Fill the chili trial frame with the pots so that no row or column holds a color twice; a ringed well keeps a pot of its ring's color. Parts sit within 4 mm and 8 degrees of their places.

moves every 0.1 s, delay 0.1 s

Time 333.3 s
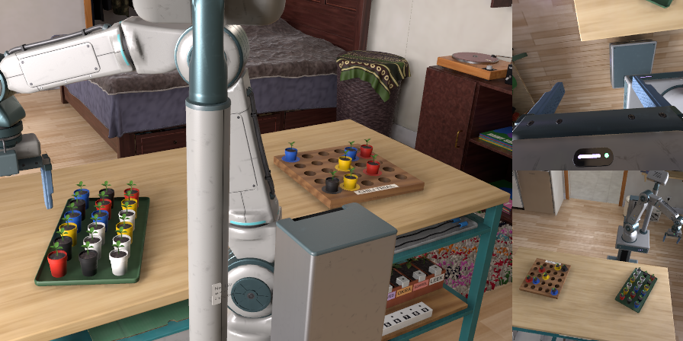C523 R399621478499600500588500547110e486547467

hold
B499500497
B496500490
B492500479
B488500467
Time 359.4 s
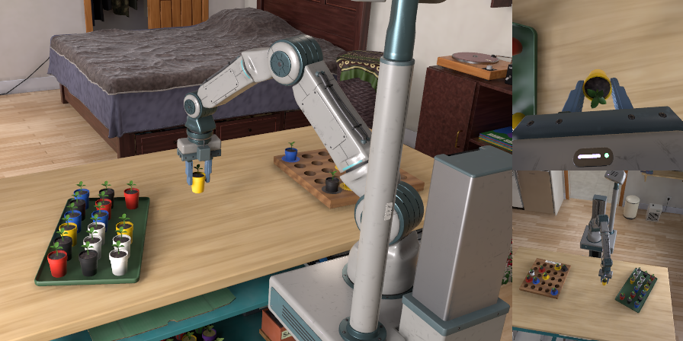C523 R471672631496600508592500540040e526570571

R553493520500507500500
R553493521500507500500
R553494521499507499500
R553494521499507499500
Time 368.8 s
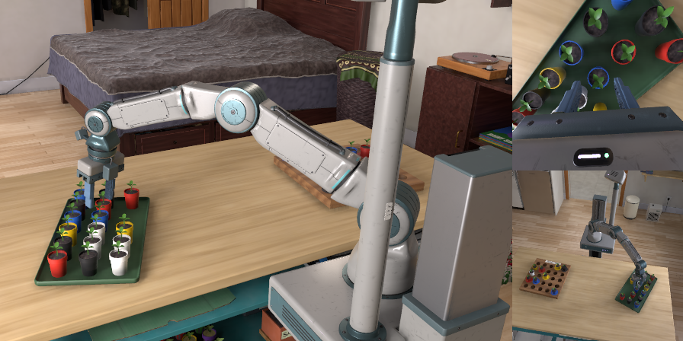C523 R405672592486598510559500581052e495596558

R501535501
R501539501
R500526501501500500500
R501513500
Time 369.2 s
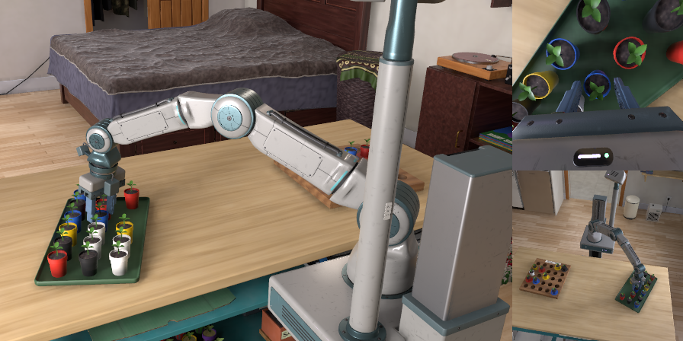C523 R406685592486598510559500581052e493600559

hold
hold
R500499500500500500460
R500499500500500500460
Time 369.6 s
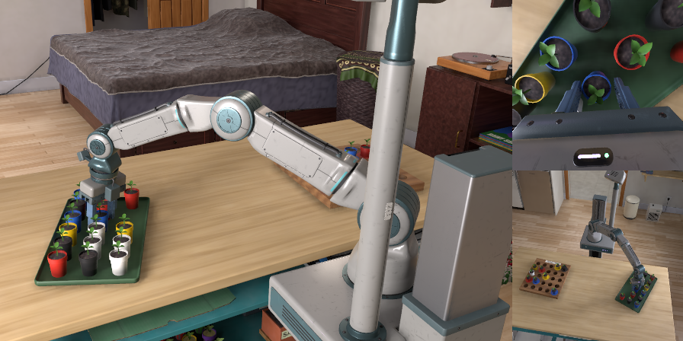C523 R406686592486598511559500581052e493600558

R500500500500500500460
R500500500500500500490
R500500500500500500490
R500500500500500500490
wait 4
R505484502
R512469504500502500500
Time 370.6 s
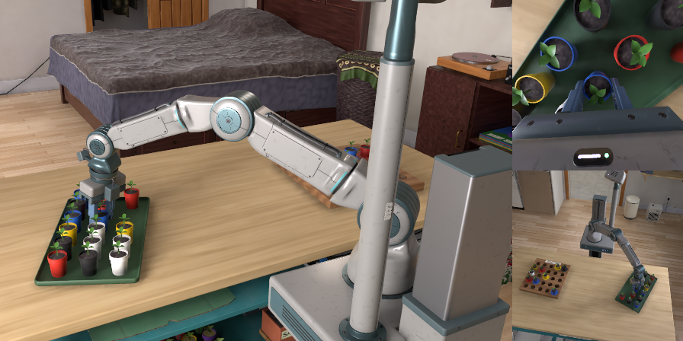C523 R406686592486598511559499581040e494599558

R528465510500504500500
R543475515499506500500
R552484519499507500500
R555489520500507500500
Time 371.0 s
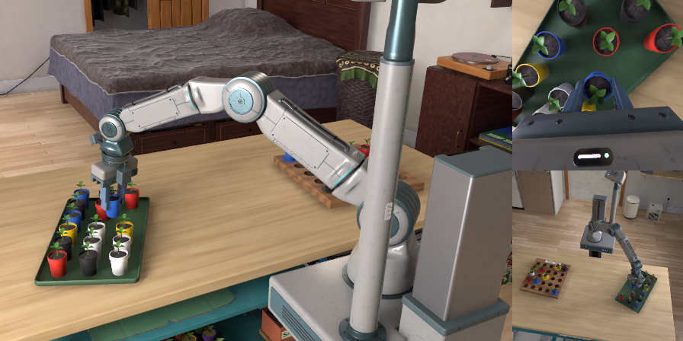C523 R418674597486598511564500577040e505583560

R555493519500507499500
R554494520500507499500
R554494520500508499500
R554494520500508500500
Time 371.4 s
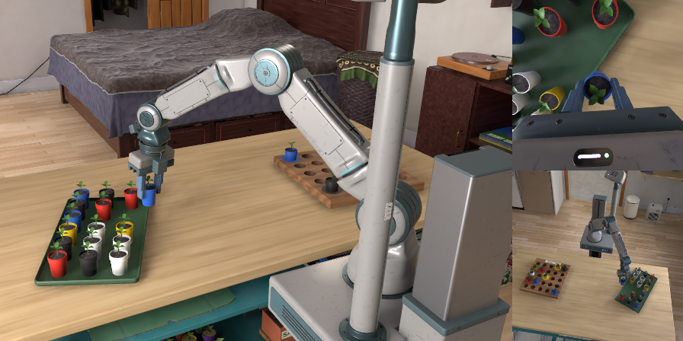C523 R441671606488598513571500570040e518571561

R554494519500507500500
R555494520500507499500
R554494520500507499500
R554494520500508500500
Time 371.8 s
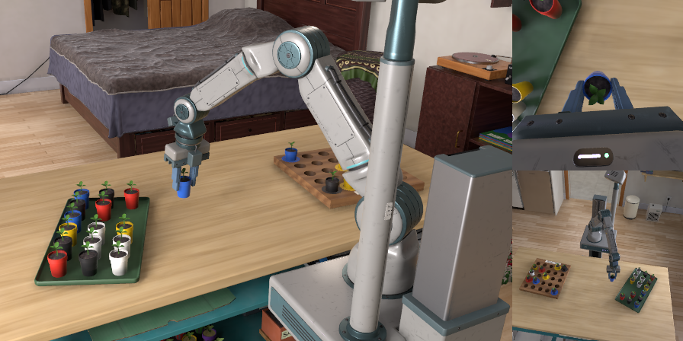C523 R463668615489598514578500562040e530563561

R554494520500508500500
R554494519500507500500
R554494519500507499500
R554494520500507499500
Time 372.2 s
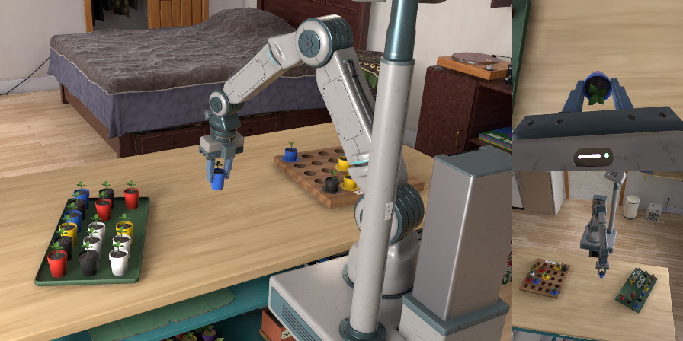C523 R485666624490598515585500553040e541558561

R554494520500508500500
R554494520500508500500
R554494520500507500500
R554494520500507500500
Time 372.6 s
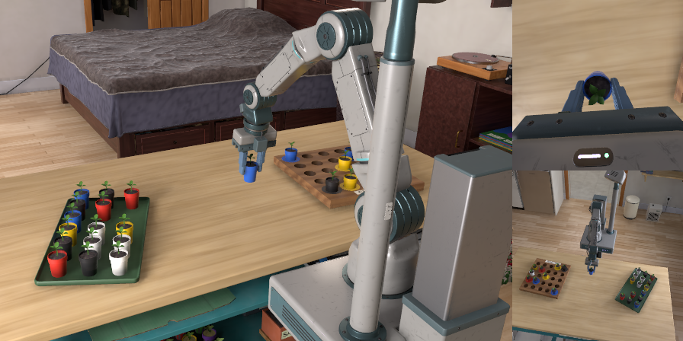C523 R507664632492598516590500544040e550555562

R554494520500507500500
R554494520500508499500
R554494520500508499500
R554494520500507500500
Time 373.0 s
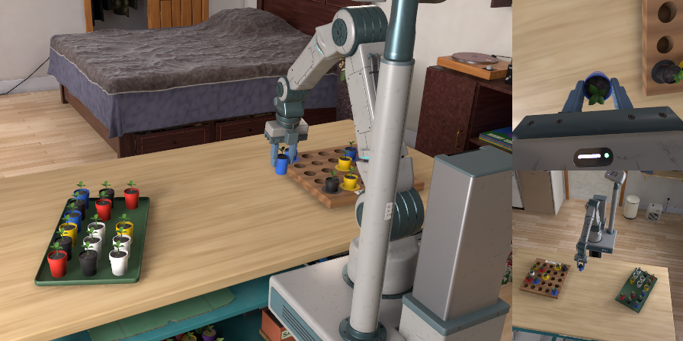C523 R529661641494598517594500534040e558554563

R554494520500507500500
R554494520500507500500
R554494520500508500500
R554494520500508500500
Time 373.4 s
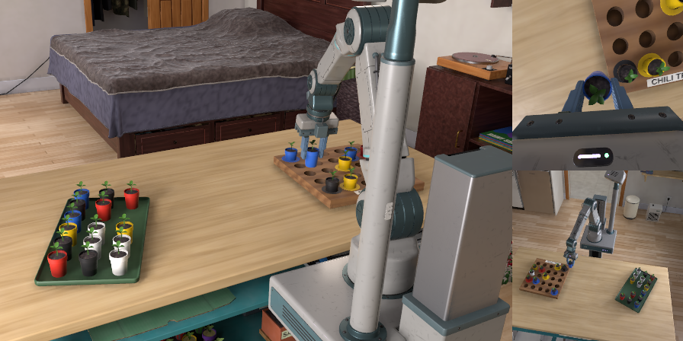C523 R552659650496598517597500524040e564554567

R554494520500507500500
R554494520500507500500
R554494520500508500500
R554494520501508500500
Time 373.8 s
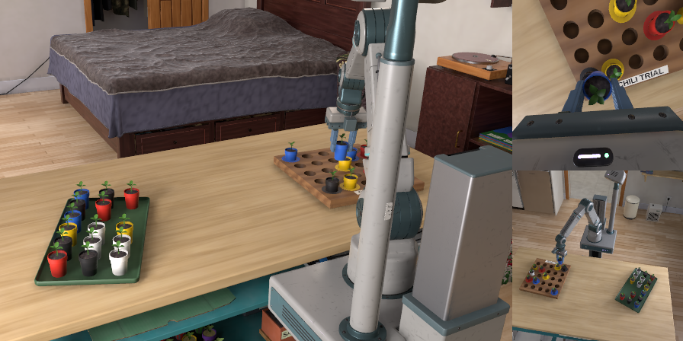C523 R574656659497598517599500514040e570557573

R554494520501507500500
R554494520500507499500
R554495520500507499500
R553497520500508500500
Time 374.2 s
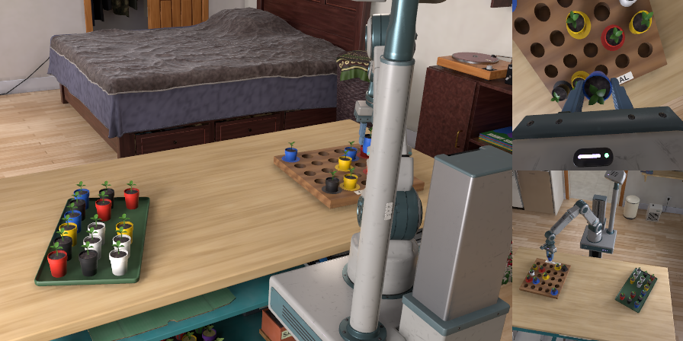C523 R596654668500599517600500503040e577562580

R554502519501508500500
R551511518501507500500
R538528514500505500500
R524542509500503500500
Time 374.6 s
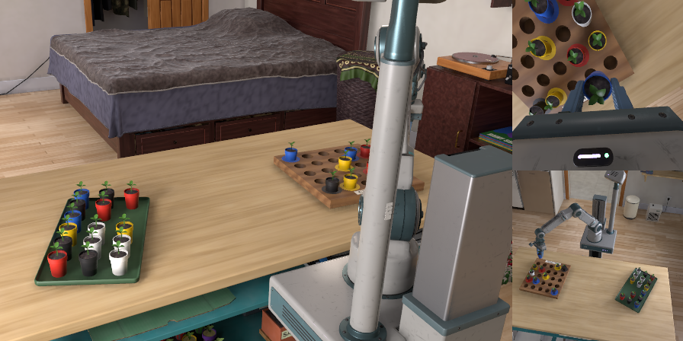C523 R617656676501598518600500493040e585570590

R510544505
R503537501
R500521499
R500508499
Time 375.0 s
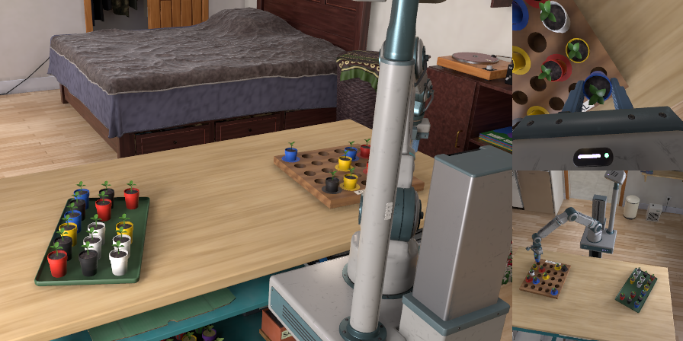C523 R621673678501598517600500491040e588576596

hold
hold
R500510500
R501519500
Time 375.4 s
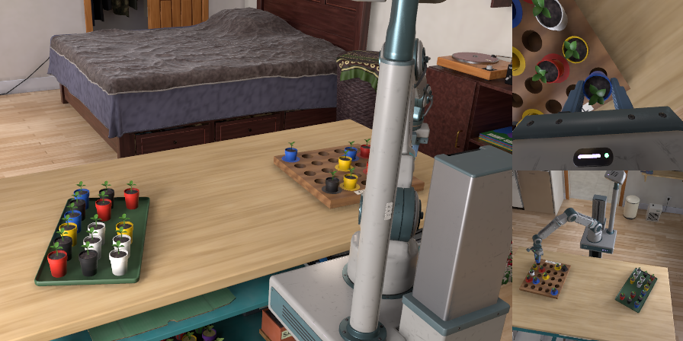C523 R621675678502598518600500491040e588576596

R501526500
R500523500500500500512
R499515499
hold
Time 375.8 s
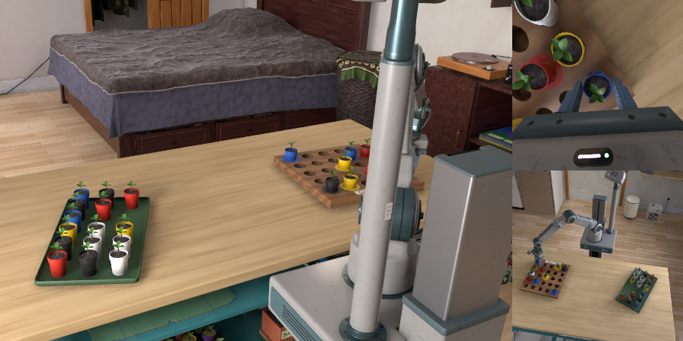C523 R621684678502598517600500491052e589580599

hold
hold
hold
R500482500
R499463500
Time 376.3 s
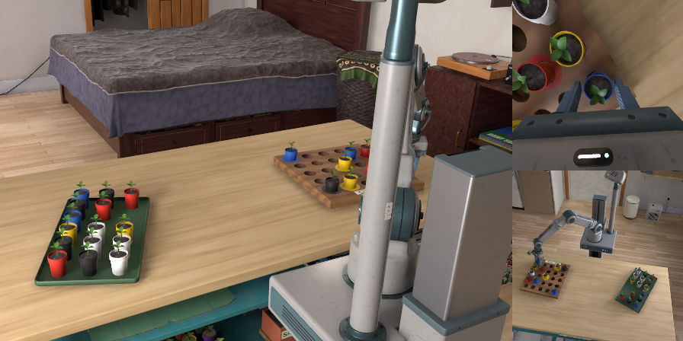C523 R621684678502598517600500491052e589579598

R493449498
R485450495500498500500
R470460492500496500500
R455474487501494500500
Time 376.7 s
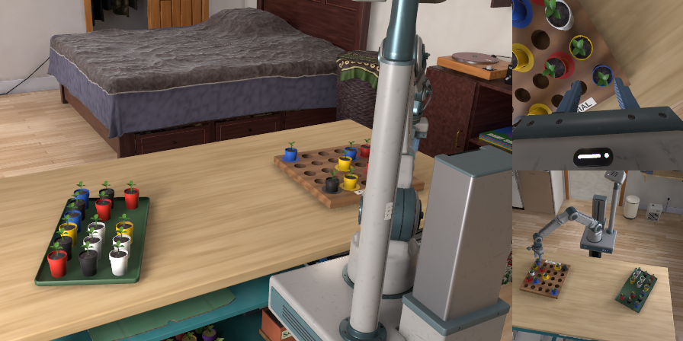C523 R617664676501598518600500493052e584570590

R445489485501493500500
R443496484501493500500
R443501484501493500500
R443501483501493500500
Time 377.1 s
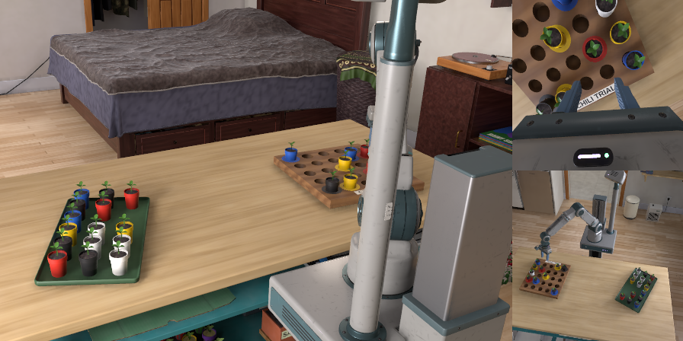C523 R595660670500598520600500502052e575562581

R443501483501493500500
R443501484501493500500
R443502484501493500500
R443501484501493500500
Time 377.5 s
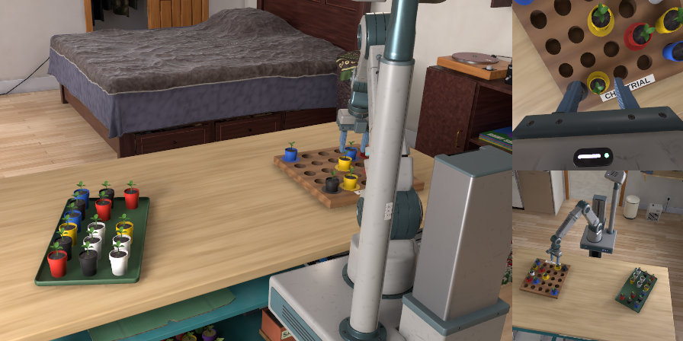C523 R572660662498598522599500512052e567557573

R443501484501493500500
R443501484501493501500
R443502483501493501500
R444501484501493500500
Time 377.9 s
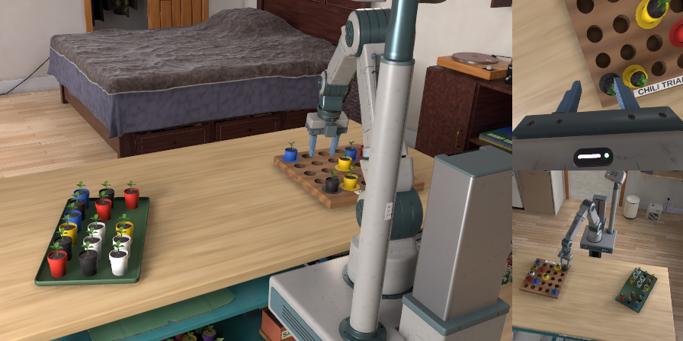C523 R551661656495597523598500521052e562556569

R443501484501493500500
R443501484501493501500
R443502484501492501500
R443502484501492501500
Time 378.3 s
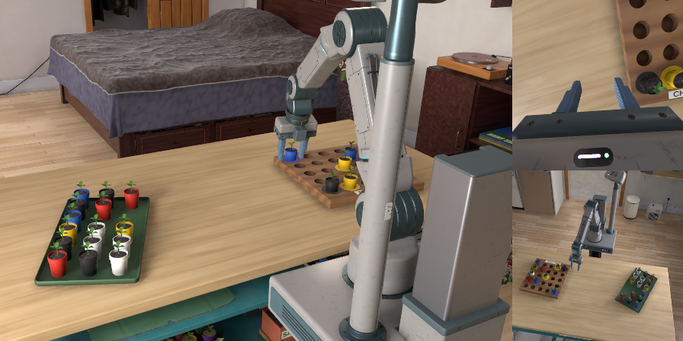C523 R525661648492597524595500532052e554555565

R443502484501493500500
R443501484501493500500
R443501483501493501500
R443501484501493501500
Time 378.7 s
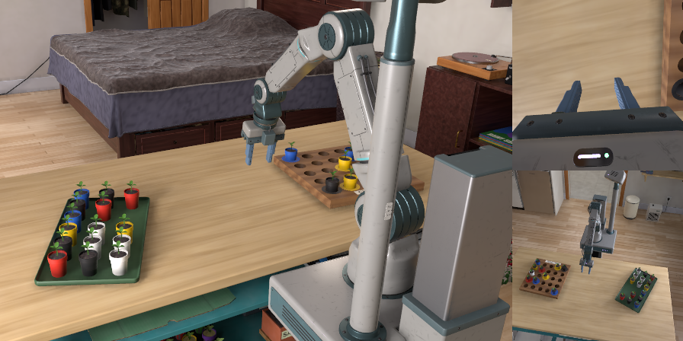C523 R501662640489596524591499542052e545557563

R443501484501493501500
R443502484502493501500
R443501484502493501500e473510496
R443501484501492501500e472512497
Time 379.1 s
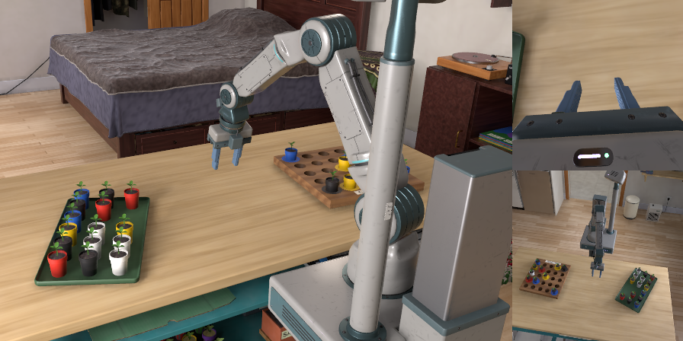C523 R478663633486596525586500551052e535561562

R443501484501493501500
R443502484501493501500
R443501484501493501500
R443501484501493501500
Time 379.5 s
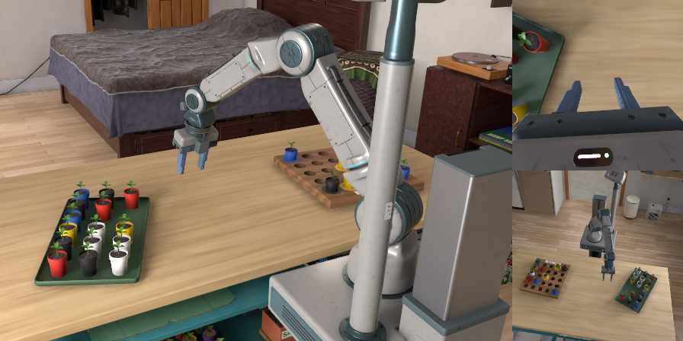C523 R454663626482595524581500559052e523567561

R443501484501493501500
R443502484501493501500
R443502484501492502500
R443502484501492502500
